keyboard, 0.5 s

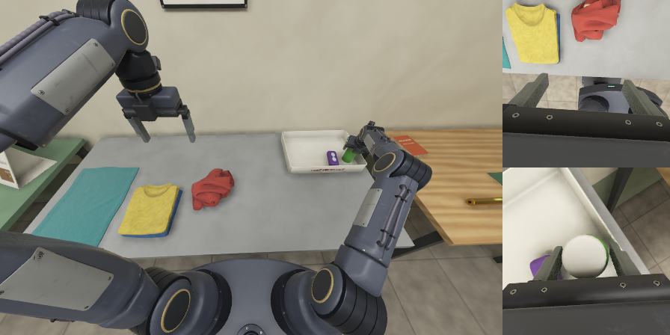R 544 630 652, 23 85 48, 90 0 -44, 68. L -215 283 341, 0 100 0, 100 0 0, 110. Base. Head 0 50. Camera 709, 0 77 64, 100 0 0

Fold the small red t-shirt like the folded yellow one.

R> a1 r1 z7
